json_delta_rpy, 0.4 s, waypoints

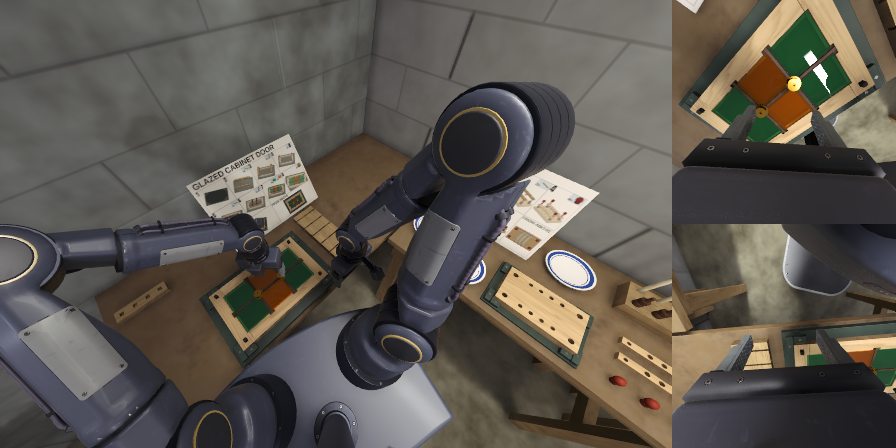R 263 -199 134, 1 0 -100, -29 96 0, 91. L 387 20 117, 1 0 -100, -49 -87 -1, 80. Base. Camera 37 -34 767, 52 -27 -81, -46 -89 0

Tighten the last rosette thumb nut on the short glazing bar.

{"right": {"position": {"x": 0.1, "y": 0.2, "z": 0.1}}, "left": {"position": {"x": -16.8, "y": 33.1, "z": 35.2}, "rotation": {"roll": 0.2, "pitch": 0.3, "yaw": 17.7}}}
